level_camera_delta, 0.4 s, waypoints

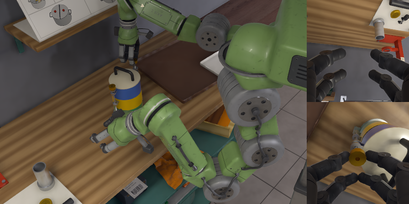R -138 785 1120, -7 100 1, -22 0 -98, 20, tips 18 -18 146, 18 18 146, -18 7 143, -18 -7 143. L -177 721 676, -63 67 41, -54 0 -84, 35, tips 18 26 147, 18 -26 146, -18 -26 146, -18 26 146. Base. Camera 997, -4 67 74, 100 6 0

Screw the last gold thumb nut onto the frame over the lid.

R501505500500500501485t500509497i500489497m500499499r500501499 L501500500500500500501t500501500i500500501m500500501r500500501 B500500500
